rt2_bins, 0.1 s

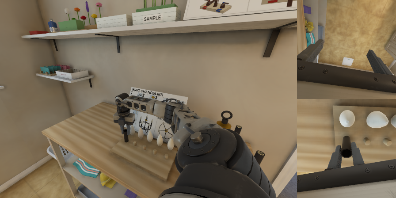R 462 -510 927, 0 0 -100, -97 -26 0, 24. L 398 67 1327, 0 0 -100, 0 100 0, 110. Base. Head -62 24. Camera 83 -82 1387, 43 -81 -41, -88 -47 0

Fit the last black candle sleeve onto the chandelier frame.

0 127 128 138 128 128 128 207 128 128 128 128 128 128 0 128 128 128 128 128
